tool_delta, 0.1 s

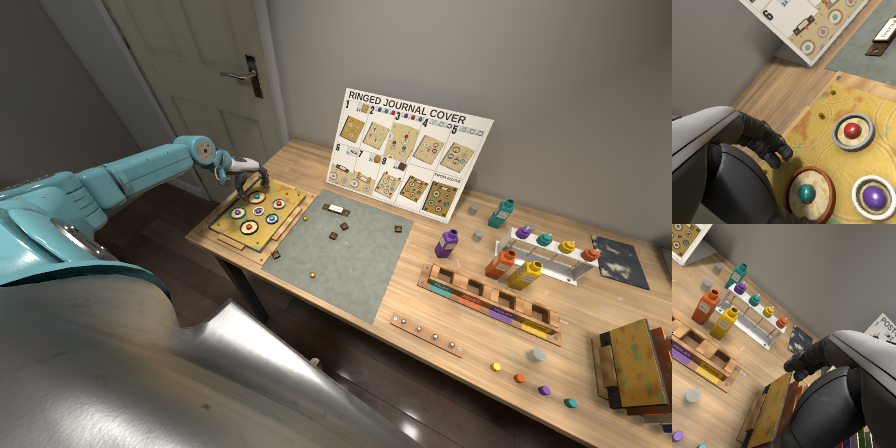R 446 369 40, 0 100 0, 56 0 83, 96, tips 15 -12 123, 21 106 124, 4 106 125. L -253 542 575, 0 100 0, -60 0 -80, 64, tips 15 -7 125, 24 -86 126, 6 -86 125. Base. Head 34 51. Camera 598, 0 78 63, 100 0 0

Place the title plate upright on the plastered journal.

R500500500500500500500 L500500493500500500501t500500500i500500500m500500500
